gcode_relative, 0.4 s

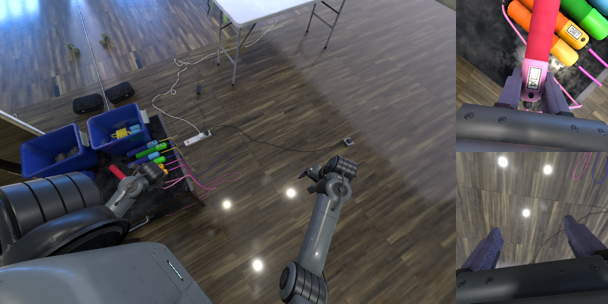R 579 -107 169, 0 0 -100, 0 100 0, 94. L 112 423 104, -16 27 -95, 98 15 -13, 32. Base. Head 43 66. Camera 204 40 899, 30 28 -91, 68 -73 0

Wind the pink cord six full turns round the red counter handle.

T2 G91 G1 X82.5 Y-35.6 Z11.7 A-3.2 B-8.9 C4.2 S19.7
